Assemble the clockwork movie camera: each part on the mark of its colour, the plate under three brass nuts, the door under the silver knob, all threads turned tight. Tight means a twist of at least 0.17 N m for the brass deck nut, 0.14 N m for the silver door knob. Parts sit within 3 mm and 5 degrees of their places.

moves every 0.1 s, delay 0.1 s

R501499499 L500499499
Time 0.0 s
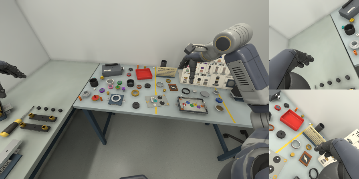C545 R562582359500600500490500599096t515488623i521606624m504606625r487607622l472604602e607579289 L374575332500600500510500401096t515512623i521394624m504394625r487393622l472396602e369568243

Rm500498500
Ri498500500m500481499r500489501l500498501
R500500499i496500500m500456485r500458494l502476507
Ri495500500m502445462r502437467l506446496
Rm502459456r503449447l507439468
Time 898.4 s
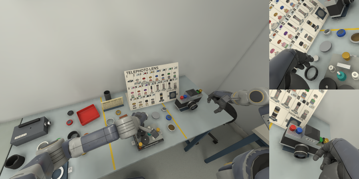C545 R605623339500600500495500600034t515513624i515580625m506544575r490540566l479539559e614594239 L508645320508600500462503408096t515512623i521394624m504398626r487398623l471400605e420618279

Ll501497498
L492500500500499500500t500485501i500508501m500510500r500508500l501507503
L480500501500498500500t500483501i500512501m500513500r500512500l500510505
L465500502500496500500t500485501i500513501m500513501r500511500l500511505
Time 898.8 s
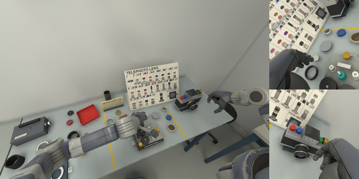C545 R605623339500600500495500600034t515513624i515580625m506544575r490540566l479539559e614594239 L506645321508600500463503407090t515504624i521399625m504399625r487399622l473403606e417619276

L451500502500493500500t500487500i500512500m500512500r500511500l500512502e470503472
L442500503500492501500t500487500i500512500m500512500r500511500l500512501e466500468
L440501504500492501500t500488500i500511500m500512500r500511500l500511500e467497466
L440501504500492501500t500491500i500511500m500512500r500512500l499503500e469494465
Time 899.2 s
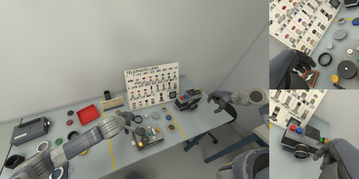C545 R605622339500600500495500600034t515513624i515580625m506544575r490540566l479539559e615594239 L484645323507600501472503404057t515487624i521416625m504415625r487414622l473419609e403619262

R500499499 L440501504500491501500t500498500i500506500m500505500r500511500l500504500e472491465
L441500504500491501500t500498500i500505500m500505500r500505500
L440501504499492501500t500501500i500501500m500501500r500504500
L440501503499492501500t500496499i500503499m500502499
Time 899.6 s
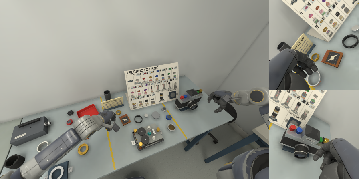C545 R606622339500600500495500600034t515513624i515580625m506544575r490540566l479539559e615594239 L458646325506600502485503401043t515482624i521424626m504424625r487424622l473424609e392615246

L440501503500492501500t500498500i500502500m500502500
L441501504500492501500t500495500i500503500m500502500e485484474
L441500504500491501500t500500501i500501500e487484479
L441500504499491501500t500495500i500503500m500501500e489486481
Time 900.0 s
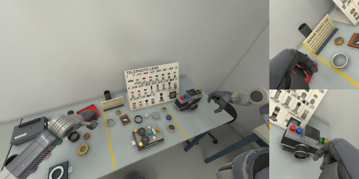C545 R606622339500600500495500600034t515513624i515580625m506544575r490540566l479539559e615594239 L435647327505600502496502400038t515479624i521426625m504426625r488426622l473424609e386610236

L441501504499492501500t500502500i501500500e491487484
L441501504500492501500e492487487
L441501504500492501500i500499500
L441501504500492501500t500501500
